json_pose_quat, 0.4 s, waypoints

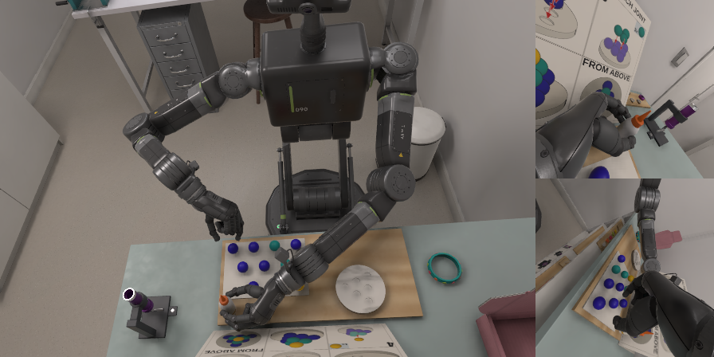R 453 -253 98, 54 0 -84, 1 100 0, 25, tips 15 19 124, 15 74 126, 6 44 75, -10 40 66, -21 39 59. L 621 -242 67, -10 -95 -31, -99 10 0, 29, tips 15 -23 124, 24 -66 125, 7 -67 125, -10 -41 60, -21 -41 54. Base. Camera 845 -33 930, -56 -12 -82, -2 99 -13
{"right": {"position": [0.453, -0.253, 0.098], "rotation": [0.284, 0.005, 0.959, 0.000], "gripper": 0.025, "thumb": [0.015, 0.019, 0.124], "index": [0.015, 0.074, 0.126], "middle": [0.006, 0.044, 0.075], "ring": [-0.010, 0.040, 0.066], "little": [-0.021, 0.039, 0.059]}, "left": {"position": [0.621, -0.242, 0.067], "rotation": [0.437, 0.543, -0.601, 0.392], "gripper": 0.029, "thumb": [0.015, -0.023, 0.124], "index": [0.024, -0.066, 0.125], "middle": [0.007, -0.067, 0.125], "ring": [-0.010, -0.041, 0.060], "little": [-0.021, -0.041, 0.054]}, "base": [0.000, 0.000, 0.000]}

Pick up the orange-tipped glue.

{"right": {"thumb": [0.015, 0.019, 0.125], "ring": [-0.010, 0.041, 0.067], "little": [-0.021, 0.039, 0.060]}, "left": {"position": [0.621, -0.236, 0.146], "rotation": [0.421, 0.537, -0.615, 0.394], "gripper": 0.013, "thumb": [0.015, -0.029, 0.123], "index": [0.024, -0.062, 0.125], "middle": [0.007, -0.065, 0.124], "little": [-0.021, -0.040, 0.054]}}
